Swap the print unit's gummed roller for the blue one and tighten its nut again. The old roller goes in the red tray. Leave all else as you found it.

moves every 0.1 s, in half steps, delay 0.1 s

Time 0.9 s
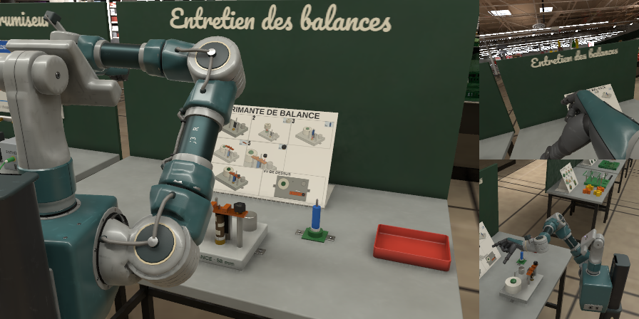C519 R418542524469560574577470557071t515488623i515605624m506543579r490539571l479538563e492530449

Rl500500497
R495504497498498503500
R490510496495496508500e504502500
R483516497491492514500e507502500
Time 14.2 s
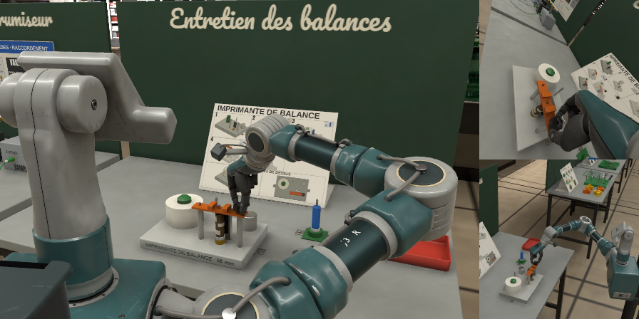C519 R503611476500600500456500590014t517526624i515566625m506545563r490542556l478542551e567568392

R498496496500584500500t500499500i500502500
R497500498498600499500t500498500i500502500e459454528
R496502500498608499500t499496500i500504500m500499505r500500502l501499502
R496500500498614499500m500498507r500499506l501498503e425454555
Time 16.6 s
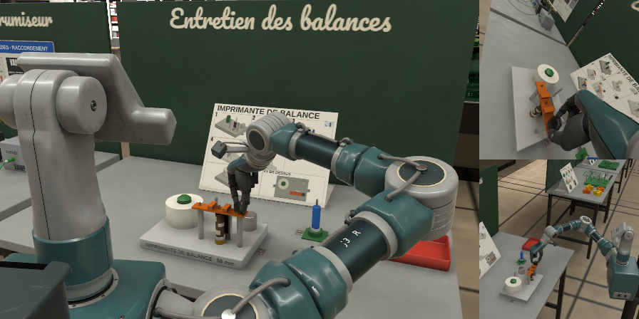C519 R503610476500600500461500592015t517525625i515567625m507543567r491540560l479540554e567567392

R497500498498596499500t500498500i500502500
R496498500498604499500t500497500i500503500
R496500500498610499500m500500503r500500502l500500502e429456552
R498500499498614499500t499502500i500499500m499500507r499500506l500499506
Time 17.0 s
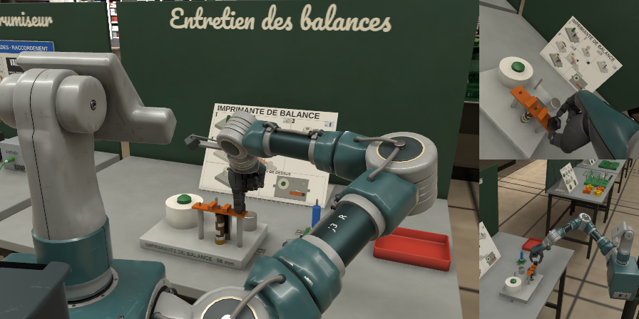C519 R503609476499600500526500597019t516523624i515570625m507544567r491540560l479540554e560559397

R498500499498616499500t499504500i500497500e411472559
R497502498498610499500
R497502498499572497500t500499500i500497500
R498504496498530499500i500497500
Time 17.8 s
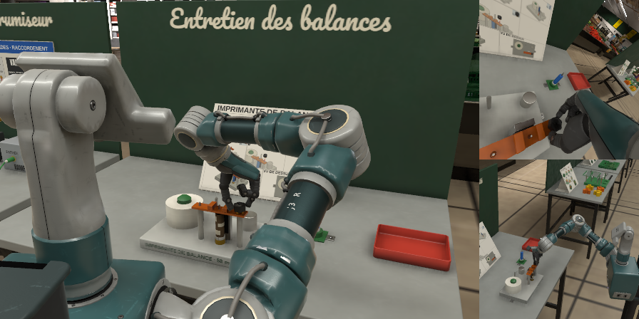C519 R503610476500600500593500536017t515523624i515567625m506543574r490540566l478539560e540553410

R499496497502390501500t500504500i500497499l501500499
R499496494503386499500t501509499i501493498m500500498r500501498l501500498e585528440
R497498498503388499500t501513497i502488496m500500497r500500497l501500497
R497498498503390499500t500512497i502487496m500500497r500500497
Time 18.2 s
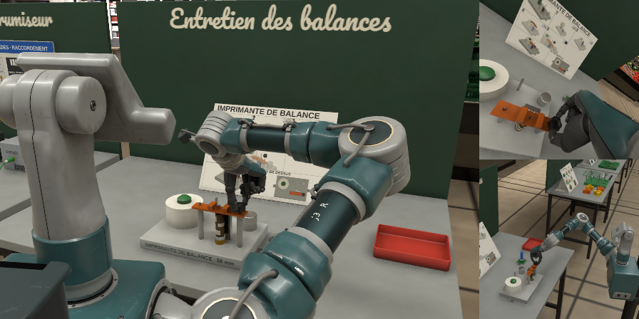C519 R503610476500600500548500588014t516525624i515566625m506543573r490540565l479539559e555556400

R497498498502396501500t500513497i502486496m500500497r500500497l501500497e553546460
R497496498502404501500t500512497m500500497r500500497
R497496498502422501500t500507499i501491498m500500499r500500499l500500499
R498494499502456501500t500501500i500498500m500500501r500500501l500500501
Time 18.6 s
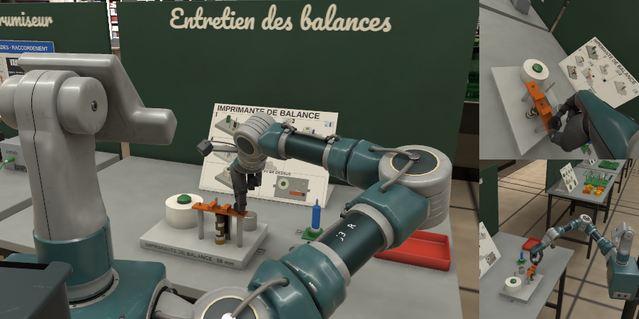C519 R503610476501600500474500597013t516527624i516566625m506544569r490540561l479539555e566565392

R498492499502500501500t500499500i500501500m500500502r500500502
R497494498499546502500t500499500i500501500e493478500
R495498497499578502500t500498500i500502500l500500501
R497500498500594500500t500497500i500502500e462454523
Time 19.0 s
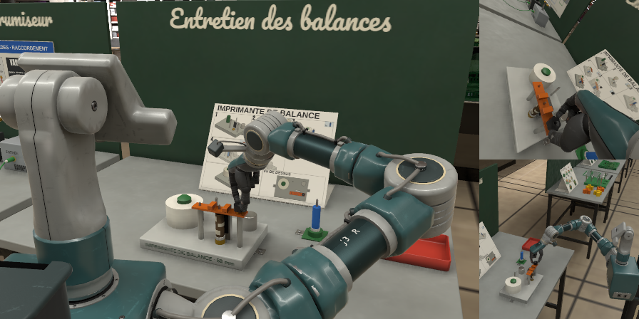C519 R503609476500600500470500595016t516525624i515567625m506543571r490540563l479539556e567565392

R498502499498604499500i500502500
R498500499498610499500t500499500i500503500
R496500500498612499500t499502500i499499500m500500504r500500503l500500503e419460558
R497500498498614499500t499505500i499495500
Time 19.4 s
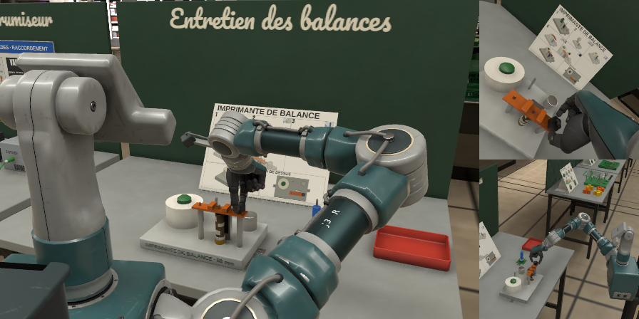C519 R503610476499600500542500591020t516522624i516570626m506544571r490540563l479539557e556556399

R497500498498614499500t499505500e409480558
R498502499499582497500t500501500i501494500
R498502499499538497500t501503499i501496499
R500504496t501508498i501491497m500500498r500501498l501500498
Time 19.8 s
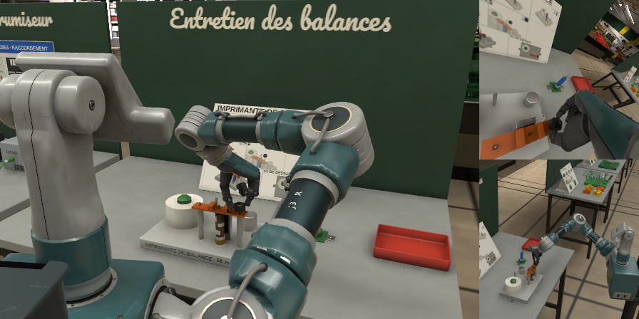C519 R503609477500600501592500538015t514525624i515567626m506543574r490540566l478539560e540551410

R498502496498498499500t502515497i501487496m500500497r500500497
R497500498498466499500t502515496m500500497r500500497l501500497
R497500498500422500500m500500497r500500497
R499500494502394501500i502487496m500500497r500500497l501500497e584516446
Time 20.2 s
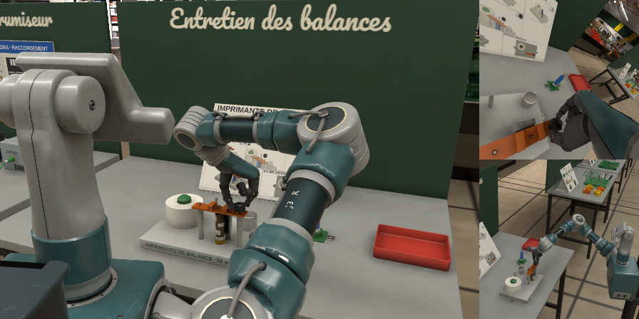C519 R503610477501600500590499543013t515526624i515565625m506544572r490540563l479539558e540552409

R499500497500386500500t500513497m500500497r500500497
R499500497501386498500m500500497r500500497l500500498
R499498497502390501500t498513497m500500497r500501497l500500498e574546447
R499498497502396501500
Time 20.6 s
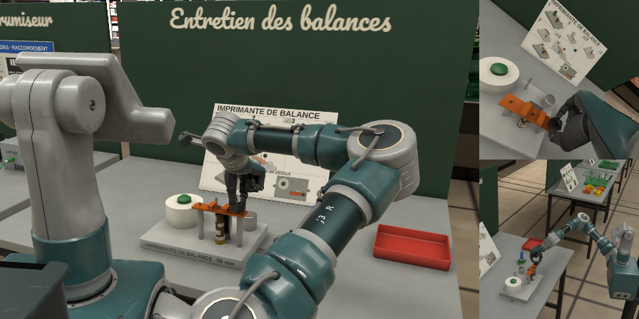C519 R503610476501600500533500595013t517526624i515565625m506544568r490540560l479539554e558557398

R499498497502402501500i502486496m500500497r500501498l500501498
R501498498503416499500
R500498500502450501500
R500498500502482501500t497512497m500501498r499501499l500501499
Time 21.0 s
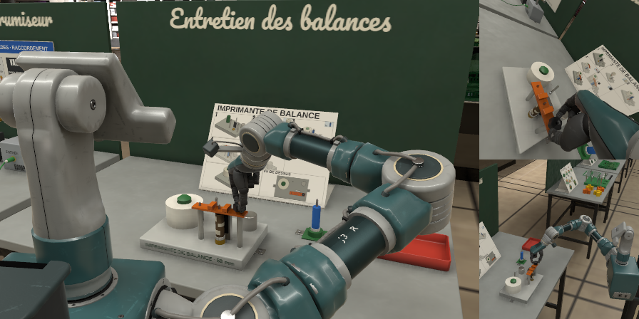C519 R503610476501600500464500593012t517527624i515566625m506544565r491541557l479540552e567566392

Re503500495
hold
hold
Rt499509498i502490498r500501500
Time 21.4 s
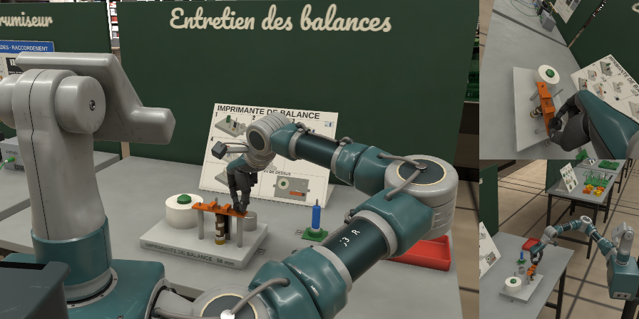C519 R502610476500600501456499590013t516527624i515566625m506545563r490542556l478541551e567567392

R499496497500506500500t500503499i501497499
R499498497498538499500t500499500i500501500r500499500
R498498499497570501500t500498500r500499500
R497498498499590502500t500498500i500501500e467454519
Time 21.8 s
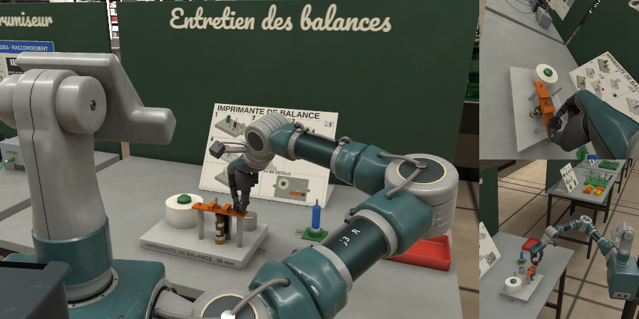C519 R503610476500600500466500594015t516526624i515568625m506545563r490542556l478541551e567566392

R497500498500602500500t501498500i500502500
R497500498498608499500t500496500i500504500
R496500500498612499500t500497500e420458556
R497500501498614499500t499505500i500495500m500499512r500499510l501498508
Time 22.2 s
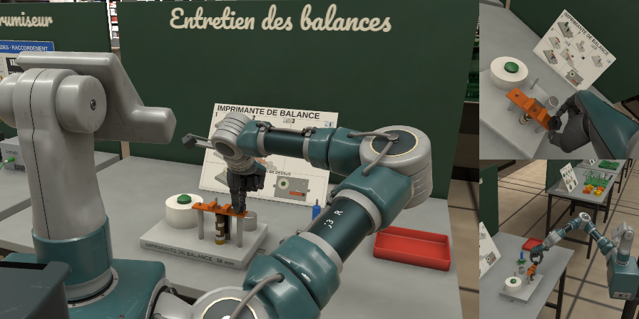C519 R503610476499600500536500593019t517523624i515570625m506545563r490541556l478541551e558556398

R496498500498614499500t499505500i500495500
R497502498498594499500i500494500e424490549
R497502498498550499500t499500500i500499500l500500502
R498502496498516499500t500505499i500494498m500500499r500500499
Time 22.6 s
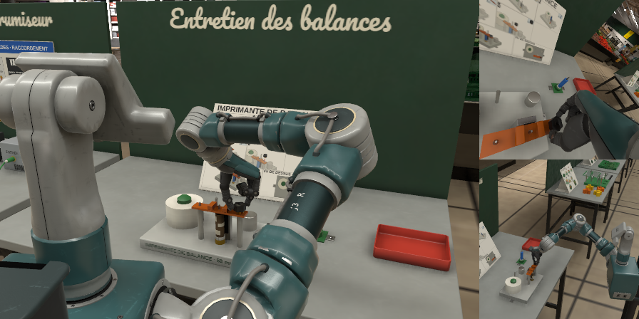C519 R503610477500600501591500541015t515526624i515568626m506544574r490540566l479539559e540551409

R499502494t501510498i502488497m500500497r500500497l500500498
R498502496500478500500t501514497i502485496
R497500498500434500500i502487496m500500497r500500497l501500497
R498498496500400500500i502486496m500500497r500500497e576514451
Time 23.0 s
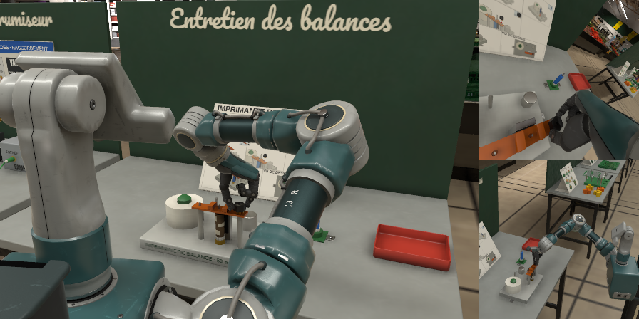C519 R503610476500600500592500540013t515527624i515566625m507544572r490540564l479539558e540551409

R498498496501388498500m500500497l501501498
R498500496503386499500t500513496m500500497r500500497l500501498e584536442
R497500498502388501500
R498498496502392501500m500500497r500501497l500500498
